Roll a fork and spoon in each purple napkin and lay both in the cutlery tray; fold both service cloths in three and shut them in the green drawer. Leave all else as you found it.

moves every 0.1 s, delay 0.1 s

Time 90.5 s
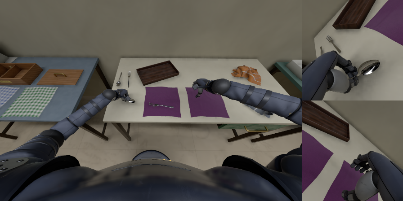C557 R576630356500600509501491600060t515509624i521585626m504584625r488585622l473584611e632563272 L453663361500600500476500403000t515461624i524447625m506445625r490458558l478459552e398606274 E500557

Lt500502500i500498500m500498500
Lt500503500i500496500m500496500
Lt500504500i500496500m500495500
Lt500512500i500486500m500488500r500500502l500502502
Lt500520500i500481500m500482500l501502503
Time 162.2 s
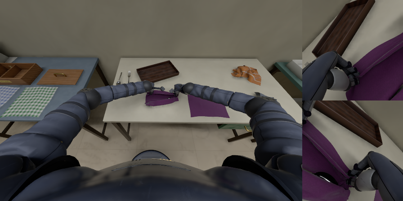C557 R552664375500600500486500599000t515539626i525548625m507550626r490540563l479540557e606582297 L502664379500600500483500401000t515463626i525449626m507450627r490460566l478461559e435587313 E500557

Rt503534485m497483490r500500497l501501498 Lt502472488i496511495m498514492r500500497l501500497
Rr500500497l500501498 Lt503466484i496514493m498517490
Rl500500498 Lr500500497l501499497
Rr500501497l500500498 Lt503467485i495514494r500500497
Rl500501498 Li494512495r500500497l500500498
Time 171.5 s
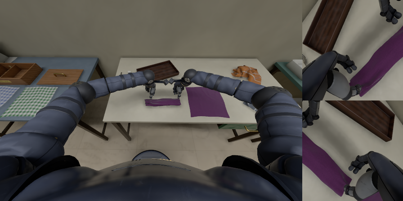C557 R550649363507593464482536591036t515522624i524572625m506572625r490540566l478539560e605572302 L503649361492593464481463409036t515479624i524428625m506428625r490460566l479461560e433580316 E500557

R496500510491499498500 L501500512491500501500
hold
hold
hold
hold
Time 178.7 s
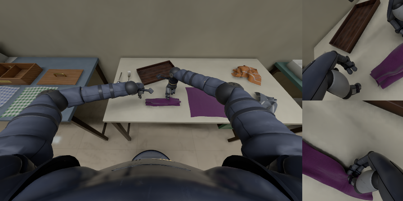C557 R535660362497576436504565576000t516545621i524556625m506556624r490542556l478541551e580579312 L484646361500600500483500402030t515476624i523431626m506431626r490460566l479461560e406581306 E500557

Rt502518492
hold
R500499499
Ri497487495m500489494
hold
hold
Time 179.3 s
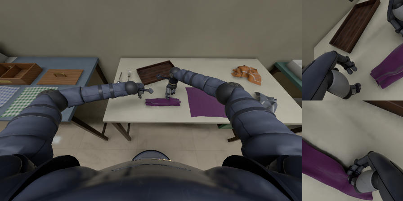C557 R535660362497576436504565576000t516546621i524556625m506556624r490543556l478542551e581579312 L484646361500600500483500402030t515476624i523431626m506431626r490460566l479461560e406581306 E500557

Rt502519491
R500498500502500500500
R500495499505500500500
R500492498507500499500
R500492497507500499500m499488495
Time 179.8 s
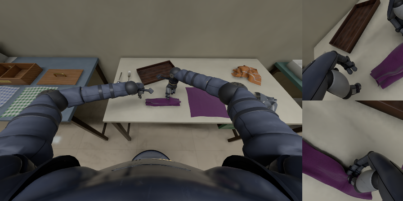C557 R535659361497579439504561579000t516546621i524556625m507557624r490543556l478542551e583579312 L484646361500600500483500402030t515476624i523431626m506431626r490460566l479461560e406581306 E500557

R500492497507500500500
R500492497507500500500i497486495m499488494
R500494498506500500500
Ri496486494
Rt502520490m498487494
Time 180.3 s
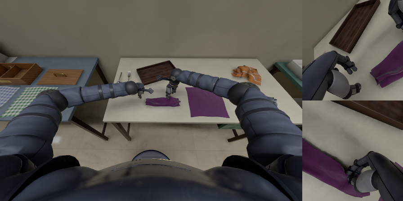C557 R535655361498586450504550586000t516545622i525555625m507556625r490543556l478542551e591576310 L484646361500600500483500402030t515476624i523431626m506431626r490460566l479461560e406581306 E500557

hold
hold
hold
hold
hold
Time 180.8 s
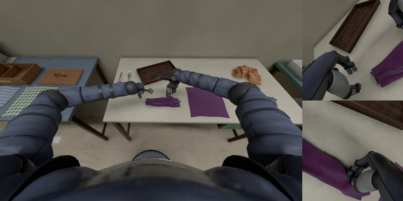C557 R535655361498586450504550586000t515545622i523556625m505555625r490543556l478542551e591576310 L484646361500600500483500402030t515476624i523431626m506431626r490460566l479461560e406581306 E500557

hold
hold
hold
hold
hold
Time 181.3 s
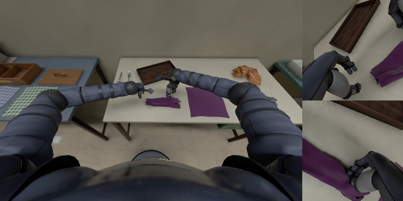C557 R535655361498586450504550586000t515545622i523556625m505555625r490543556l478542551e591576310 L484646361500600500483500402030t515476624i523431626m506431626r490460566l479461560e406581306 E500557

hold
R500496496505500500500
R500493492510500499500
R500493491511500499500
R500493490511500500500
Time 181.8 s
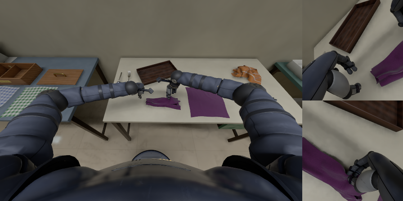C557 R535653359498591458505542591000t515545622i523556625m505555625r490543556l478542551e594576308 L484646361500600500483500402030t515476624i523431626m506431626r490460566l479461560e406581306 E500557

R500493490511500500500
R500493491511500500500
R500494491511500499500e512497493
R500494491510500499500e510498494
R500496495506500500500e506499496
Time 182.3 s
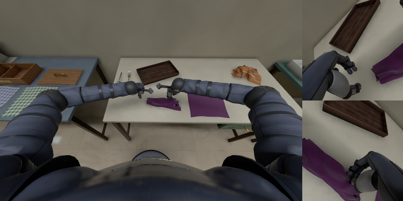C557 R535650355499598479505521598000t515545622i523556625m505555625r490543556l478542551e602575303 L484646361500600500483500402030t515476624i523431626m506431626r490460566l479461560e406581306 E500557

hold
hold
R500500500500500500500
hold
hold
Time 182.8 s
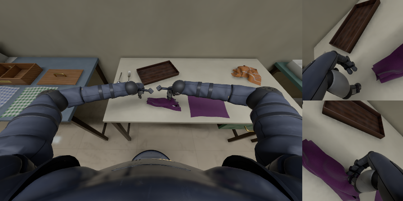C557 R535650354499598482505518598000t515545622i523556625m505555625r490543556l478542551e604575302 L484647361500600500483500402030t515476624i523431626m506431626r490460566l479461560e406581306 E500557

R500506505499500500500
R500512511498500500500
R500514513498500500500
R499512512498500500500
R500510510498500500500
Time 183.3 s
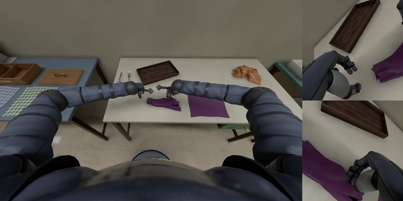C557 R535655358499598479505521598000t515545622i523556625m505555625r490543556l478542551e601576304 L484647361500600500483500402030t515476624i523431626m506431626r490460566l479461560e406581306 E500557

R500509508498500500500
R500507506498500500500
R500505505498500500500
R500504504498500500500
R500503502
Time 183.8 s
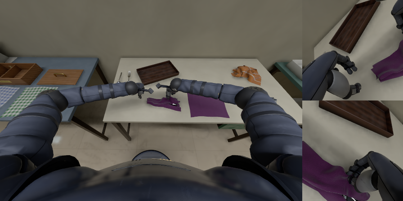C557 R535659362499597475505525597000t515545622i523556625m505555625r490543556l478542551e597578305 L484646361500600500483500402030t515476624i523431626m506431626r490460566l479461560e406581306 E500557

R500501501499500500500t502511495i499492496m501494496r500499502l500499501
Rt501493501i500504499m502505499r500498505l501499503
Rt500481502i501512500m501513500r500496507l501497506
Rt499478503i500513500m501514501r500498507l501498507
Ri500510501m500509501
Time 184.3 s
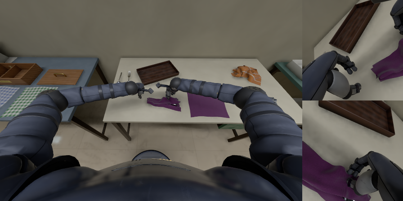C557 R535659363499596474505526596015t516534623i524563625m506564624r490540562l479539556e596578306 L484646361500600500483500402030t515476624i523431626m506431626r490460566l479461560e406581306 E500557

Rt500494501r500500502
Ri500501500r500500502l500500501
Rr500500501
Ri500499500
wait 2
R500494500 L502501499
R501487501 L504501498
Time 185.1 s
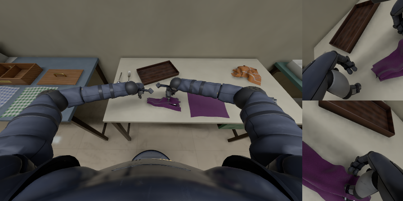C557 R535659363499597474505526596030t515524625i523569625m506570625r490540566l479539559e596578306 L484646361500600500483500402030t515476624i523431626m506431626r490460566l479461560e406581306 E500557

R502486502 L505501497
R503488500 L505502497
R505490498504498501500 L505502497
R508492496507495501500e516493493 L505502497
R515493493508494500500 L505502496
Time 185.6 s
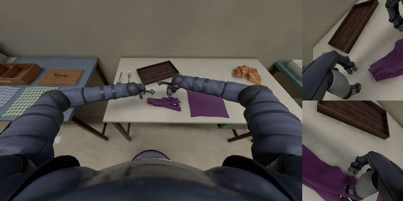C557 R537653363499597476503524597030t515524625i523569625m506570625r490540566l479539559e600575305 L486647360500600500483500402030t515476624i523431626m506431626r490460566l479461560e408582306 E500557

R520493492508494500500 L505502496
R525495489508494501500 L505501497
R529496487508493501500 L505501497
R533497485508493501500 L505502497
R533497486508494500500 L504502498
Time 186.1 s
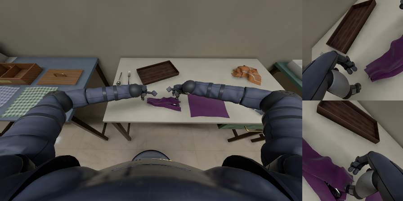C557 R548649358500600492491508599030t515524625i523569625m506570625r490540566l479539559e614572295 L489648358500600500483500402030t515476624i523431626m506431626r490460566l479461560e410583306 E500557

R521499491505497500500 L502501499
R506500497
L499500500
hold
hold
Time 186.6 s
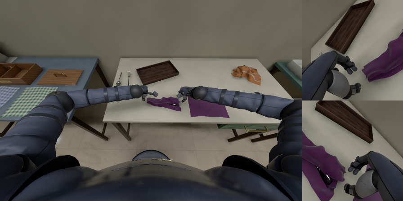C557 R557649354500600500486500599030t515524625i523569625m506570625r490540566l479539559e622571286 L490649358500600500483500402030t515476624i523431626m506431626r490460566l479461560e411584307 E500557

hold
hold
L500499500
hold
hold
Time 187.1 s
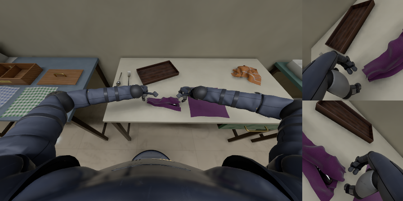C557 R557649355500600500486500599030t515524625i523569625m506570625r490540566l479539559e622571286 L490649357500600500483500402030t515476624i523431626m506431626r490460566l479461560e410584307 E500557

hold
R491501496503498501500t500502500 L513501494503504499500t500499500i500502500m500501500
R482503492506496502500t500506499i500497500m500498500e497507500 L525503489506507498500t500495499i500504499m500503499r500500499l500500499
R479504491507495502500t500502500i500498500e496509500 L528505488507508498500t500498500i500501500m500502500r500501500
R481505492507496501500t500506498i500497499m500497499r500500499e496511499 L526505489507509498500
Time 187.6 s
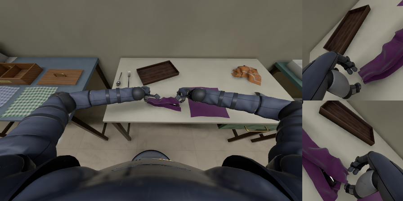C557 R553650353499600504483496598027t515526625i523568625m506569625r490540566l479539559e621572286 L495649355501600504477504403027t515474624i523433626m506432625r490460566l479461560e413586306 E500557

R484506493506496501500t500499500i500501500m500499500r500501500 L522505491506509498500
R487506495506495501500i500501500 L518506492506508498500l500500501
R491506496507495502500r500500501 L512506495507508498500r500499500
R494506496507496502500 L507506496506508498500e498503497
R497506498 L503507498503505498500e498502498
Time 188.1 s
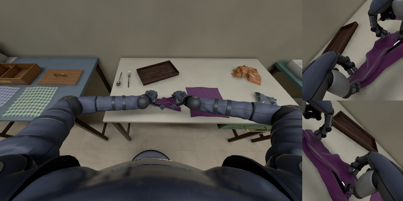C557 R545653350495599516475483595025t515527624i523567625m506567625r490540566l479539559e620578284 L507652351507598516462517409026t515474624i523432626m506433625r490460566l478461560e417591305 E500557

R499507500 L501507500e500503498
R500508501 L499508500500500500500e501504498
R500508500 L499509501e502504498
R500508500 L500509501e502504498
R500508501 L501508500e502503499
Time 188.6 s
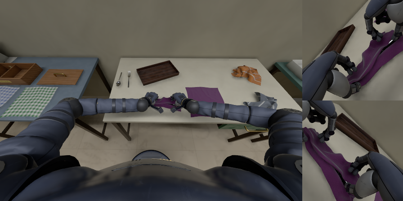C557 R544657350494598520473480594025t515527624i523567625m506567625r490540566l479539559e619581283 L508657351509598519458520411026t515474624i523432626m506433625r490460566l478461560e417592304 E500557

R501505501 L500505500
R500502500
hold
L500500500
Rt500504500i500497500m500496500 Lt500496500i500506500m500505500
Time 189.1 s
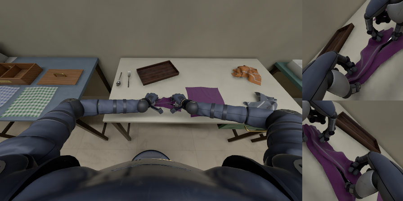C557 R544659350494598520473480594025t515527624i523567625m506567625r490540566l479539559e618582283 L508659351509598519458520411026t515474624i523432626m506433625r490460566l478461560e417593304 E500557

Ri500496500 Lt500495500i500507500
Rt500504500i500496500m500495500 Lt500495500i500507500m500506500
Rt500504500i500496500m500495500 Lt500496500i500507499m500506500
Ri500496500m500495500 Lt500496500i500507499m500506500
Rt500504500i500496500m500495500 Lt500496500i500506500m500506500
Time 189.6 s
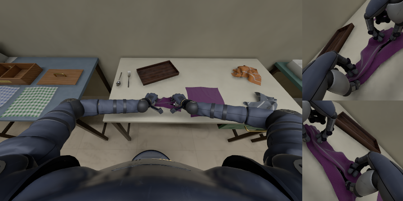C557 R544659350494598520473480594015t515532624i523563625m506561625r490540566l479539559e618582283 L508659351509598519459520411013t515468624i523441626m506440626r490460566l478461560e417593304 E500557

Rt500504500i500495500m500495500 Lt500496500i500505500m500506500
Rt500504500i500495500m500495500 Lt500495500i500505500m500506500
Rt500504500i500495500m500495500 Lt500495500i500506499m500506499
Rt500504500i500495500m500495500 Lt500495500i500505499m500506500
Rt500504500i500495500m500495500 Lt500495500i500504499m500504500
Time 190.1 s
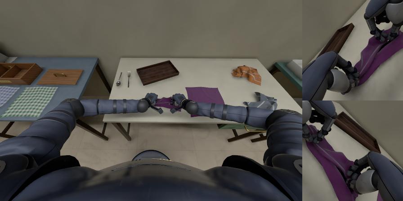C557 R544659350494598520473480594002t515537624i524555625m506553625r490540566l479539559e618582283 L508659351509598519459520411000t515462624i524450626m506450626r490460566l478461560e417593304 E500557

Rt500504500i500495500m500495500 Lt500494499
Rt499505500i500495499m500496500 Lt500493499
Rt500505499i499497499m500499499 Lt500493499
Rt500503499i500499500m500501499r500500499
Lt501486495i497507497m499507496r500500498l501500498
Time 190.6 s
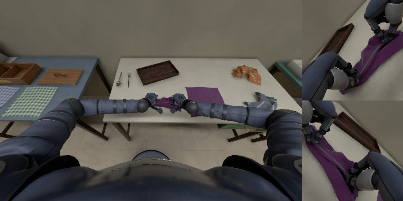C557 R544659350494598520473480594000t515540625i524550625m506549626r490540566l479539559e618582283 L508659351509598519459520411000t515460626i524451625m507451627r490460566l478461560e417593304 E500557

Rt500504499m500499499l500500499 Lt502476489i496512495m498512493r500500497
Rt500504499i499498499r500500499 Lt503470484i494515493m498515490l501500497
Rr500500499 Lr500500497
Lt503473486i493512494r500500497l501500497
Rr500500499l501501499 Lt503475487r500500497
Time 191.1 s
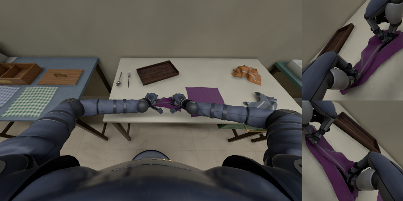C557 R544659350494598520473480594000t515541625i524551626m507551626r490540565l478539559e618582283 L508659351509598519459520411000t516454623i526454624m506453625r490460563l479461557e417593304 E500557

Lm499513492r500500497l500500498
Rr500501499 Lr500500497l500500498
Rl500500499 Ll500500498
Rr500500499 Lr499499498l500499498
hold
Lr500499499l500499499
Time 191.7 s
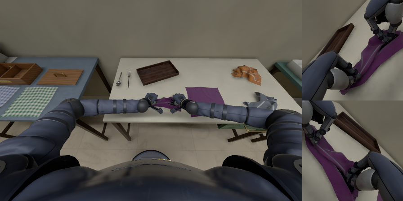C557 R544659350494598520473480594000t515542625i524551626m507551626r490540563l479540557e618582283 L508659351509598519459520411000t515454623i525453625m506454625r490459557l479460552e417593304 E500557

Lr500499499l500499499
Lr500499499
Lr500499499l500499499
R500499501 L500499500r500499499
R500497503 L500497502r500499499
R500495504 L500495504
R500495505 L500495504
R500495505 L500495503
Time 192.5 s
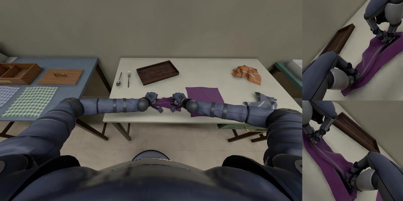C557 R544657352494598520473480594000t515542625i524551626m507551626r490540563l479540557e618582284 L508657352509598519459521411000t515454623i525453625m506454625r490457556l478458551e417592304 E500557

R499495505 L500494503
R499494505 L500494504
R500494506 L500494504t500503501i499497500m501496500r500501503l501501503
R500495505 L500495504t500504501i500496501m500495501r500502506l501502505
Lt500501499i499499500m499497500r500502507l501502506
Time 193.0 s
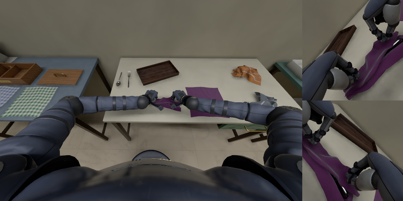C557 R544654355494598520473480594000t515542625i524551626m507551626r490540563l479540557e618580285 L508654354509598519459521411000t516455624i525450625m506451625r490458558l479459552e417591305 E500557

Lt501498499m499500500
R500500500 Lr500500501l500500501
Lt501498499m500501500r500499499l500500499
Lr500499498l500499498
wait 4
L499500500
hold
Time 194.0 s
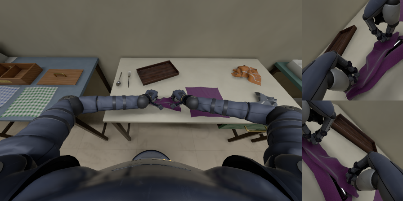C557 R544654355494598520473480594000t515542625i524551626m507551626r490540563l479540557e618580285 L508654355509598519459521411000t516456623i525449626m505450625r490459561l479460555e417590306 E500557

L500500500
hold
hold
hold
hold
hold
hold
hold
hold
hold
hold
Lt500499500
Lt500499499i500501500
hold
hold
hold
hold
hold
Li499502499
hold
hold
hold
hold
hold
hold
hold
hold
hold
hold
hold
hold
hold
hold
hold
hold
Lt500498500
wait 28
R501500498497498499500i499499500m500499499 L499501497497500501500t500499500i500501500m500499500
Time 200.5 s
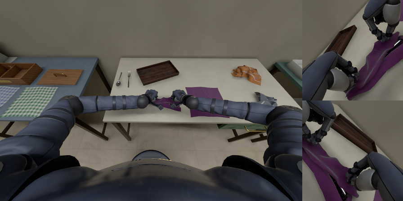C557 R544654355494598520473480594000t515542625i524551626m507551626r490540563l479540557e618580285 L508654355509598519459520411000t516456623i525449626m505451625r490459561l479460555e417590305 E500557

R502500496493497498500t500499499i500503500m500503499r500500501l500500501 L498501493493500503500t500504500i501497500m500495500r500501502l500501501
R502501497491497497500t500494500i500506500m500508500r500500502l500500502 L498501493492500504500t500510500i500493500m500490500r500500502l500502503
R501503498491497497500t500492500i501508500m500509500 L498502494492500504500t500512501i499491500m500490501r499500503l500501504
R500503499491497497500i500507499r500500502e495487513 L498504496491500504500i500493500m501493501l501501502
R500503499492497497500i500505499l500499501 L499503498492500504500i499496500r500500502l501500502
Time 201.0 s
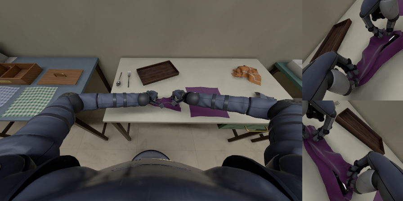C557 R545655353498600506468494594007t515536625i524557626m507559625r490540565l479540559e617575289 L506655351503600506458506410010t516466624i525441626m505441626r490459564l478461559e418588308 E500557

R500504500 L499503500t500501500m501499500
R500505499i500501500 L500505499i499500500r500501501
R500506499499500500500 L500506499t499499500e502499501
R500508500 L500506500m500501500e502499501
R500510500 L500507501
